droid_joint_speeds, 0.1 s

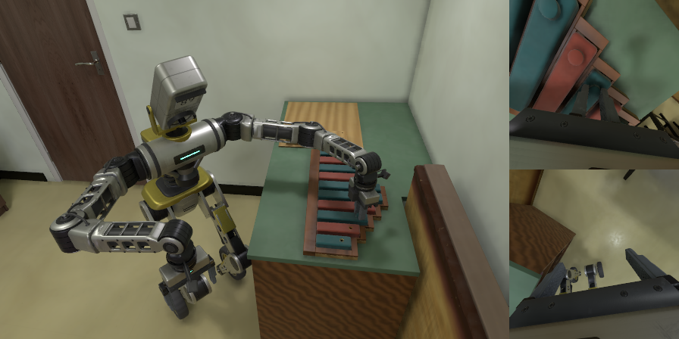R joints 101 42 -91 85 -82 97 -137, 502 -229 898, 0 0 -100, 0 -100 0, 110. L joints 83 43 -71 57 -102 99 78, 563 369 836, 0 0 -100, 91 -41 0, 21. Torso joints 270. Base. Camera 1030 -365 1652, -66 45 -60, 61 79 -7

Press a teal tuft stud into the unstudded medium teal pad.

[0.00, 0.00, 0.00, 0.00, 0.00, 0.00, 0.00, 0.00, 0.00, 0.00, 0.00, 0.00, 0.00, 0.00, 0.00, 1.00, 0.000, 0.000, 0.000, 0.00]
